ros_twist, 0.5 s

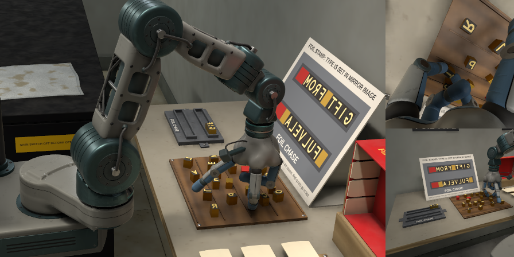R 483 -95 26, 0 0 -100, 35 94 0, 16, tips 0 -18 157, 125 0 137, 0 16 159, 24 0 98. Base. Camera -18 -1222 758, 27 87 -42, 96 -28 5

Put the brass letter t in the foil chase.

twist: {linear: {x: 0.000, y: 0.002, z: 0.035}, angular: {x: 0.00, y: 0.00, z: 0.00}}
gripper: {position: 0.001}
thumb: {thumb_x: 0.000, thumb_y: 0.003, thumb_z: 0.000}
index: {index_x: 0.000, index_y: 0.000, index_z: 0.000}
middle: {middle_x: 0.000, middle_y: -0.002, middle_z: -0.002}
ring: {ring_x: 0.000, ring_y: 0.000, ring_z: 0.000}
cmd_vel: {linear: {x: 0.000, y: 0.000}, angular: {z: 0.000}}
